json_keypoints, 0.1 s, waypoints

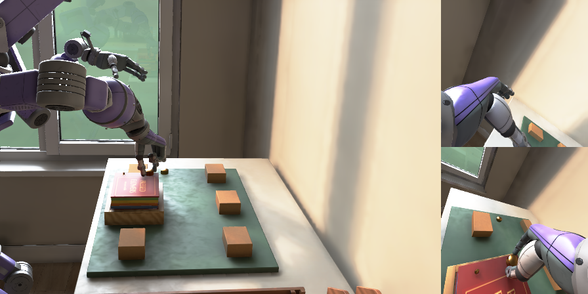R 500 -136 106, 0 0 -100, 79 61 0, 16, tips 15 25 124, 15 69 125, 7 43 74, -10 40 66. L 504 267 309, 39 -80 -45, -90 -44 0, 96, tips 15 12 123, 21 -106 124, 4 -106 125, -13 -107 122. Base. Camera 262 -1482 625, 30 90 -31, 95 -30 5
{"right": {"points": [499.5, -135.6, 225.6, 485.5, -146.5, 105.6, 513.8, -124.6, 105.7], "thumb": [15.3, 25.3, 124.3], "index": [14.8, 69.0, 125.2], "middle": [6.6, 43.3, 73.6], "ring": [-9.8, 40.3, 66.1]}, "left": {"points": [456.8, 363.1, 363.1, 452.1, 241.1, 309.6, 556.1, 292.5, 309.2], "thumb": [15.0, 12.0, 123.1], "index": [21.1, -105.6, 124.2], "middle": [4.0, -106.2, 125.3], "ring": [-12.6, -106.9, 121.5]}, "base": [0.0, 0.0, 0.000]}

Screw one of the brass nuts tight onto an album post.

{"right": {"points": [499.7, -135.7, 225.1, 488.5, -144.5, 105.1, 511.0, -127.1, 105.1], "thumb": [14.8, 30.4, 124.3], "index": [14.8, 63.7, 125.2], "middle": [6.6, 43.3, 73.0], "ring": [-9.8, 40.3, 65.6]}, "left": {"points": [456.8, 363.3, 362.9, 452.2, 241.3, 309.6, 556.2, 292.7, 309.1]}, "base": [-0.5, -0.9, 0.001]}
